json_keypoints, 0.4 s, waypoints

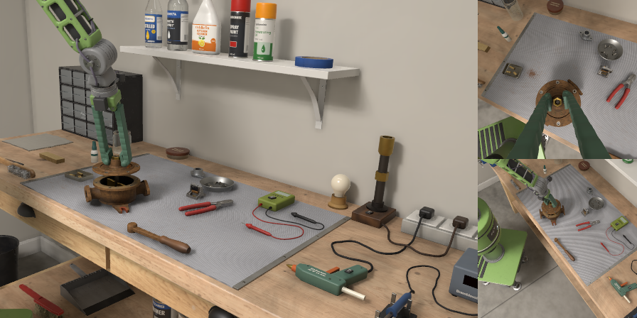R 563 234 138, 8 33 -94, 97 -24 0, 31. Camera 756 -1140 549, 12 95 -28, 99 -11 5
{"arm": {"points": [553.1, 194.2, 250.8, 538.2, 240.3, 138.1, 587.4, 228.3, 138.1]}}

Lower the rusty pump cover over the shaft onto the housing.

{"arm": {"points": [552.5, 194.0, 220.4, 552.5, 236.4, 107.7, 572.0, 231.7, 107.7]}}
